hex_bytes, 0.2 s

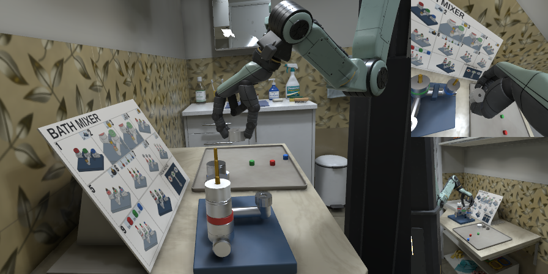R 65 151 677, 0 100 0, -84 0 54, 36, tips 19 28 149, 31 83 150, 8 84 150, -13 52 67. Base. Camera 337, -2 23 97, 100 7 0

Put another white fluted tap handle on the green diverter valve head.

A487977607F77F17EED05800800800800800800800800800800800800800800800
